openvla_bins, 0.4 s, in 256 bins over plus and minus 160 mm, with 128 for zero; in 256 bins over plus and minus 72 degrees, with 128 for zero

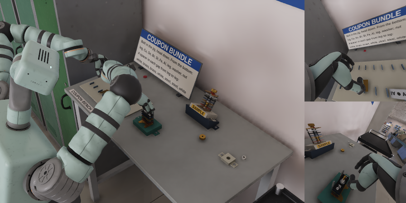R -17 31 1331, 30 59 75, 66 44 -61, 11, tips 14 23 91, 14 56 92, 5 36 62. L -200 -123 1501, 36 81 47, -32 58 -75, 27, tips 13 -12 91, 13 -66 92, 5 -36 62. Base. Camera 937, 0 -79 -61

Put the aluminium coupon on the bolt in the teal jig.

170 144 72 129 112 117 35 128 128 128 128 128 128 128 128 128 144 169 122 127 151 145 42 128 122 127 129 134 127 129 128 128 128 128 128
